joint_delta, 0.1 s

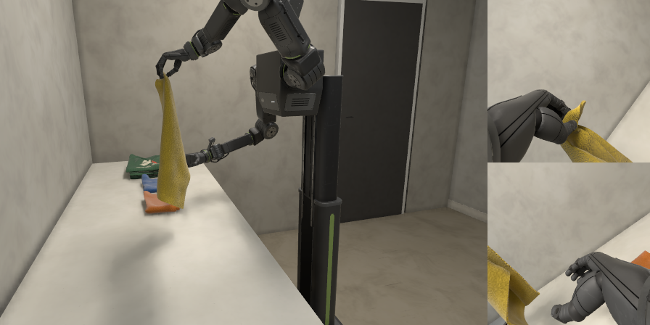R joints -21 29 -5 100 133 -24 -27, 425 -189 1020, 34 93 -14, 94 -34 0, 51, tips 12 8 104, 18 71 106, 3 71 105, -10 71 102, -24 73 92. L joints 141 23 -122 121 57 -53 103, 509 -7 1382, 41 -11 -91, -87 24 -42, 0, tips 16 -40 101, 18 -53 106, 4 -49 105, -11 -44 102, -23 -46 91. Torso joints 934. Base. Camera 592 1246 1372, -27 -93 -24, -96 28 -2

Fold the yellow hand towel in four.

R528482475483490500499501t500500500i500500500m500500500r500501500l501501500 L492532497508475548470500t503473481i498525489m500510495r500500500 B500500500
